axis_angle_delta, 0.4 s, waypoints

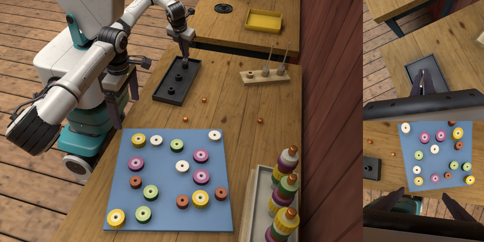R 262 -156 219, 0 0 -100, 0 -100 0, 128. L 308 397 88, 9 27 -96, 95 -30 0, 5. Base. Camera 617 -733 870, -19 65 -73, 96 28 0

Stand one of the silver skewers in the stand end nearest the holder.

right position: 0.0 0.0 0.0
left position: 0.0 0.0 -0.7; rotation: -0.03 0.05 -1.00 0.5; gripper: 2.7
base: 0.0 0.0 0.0
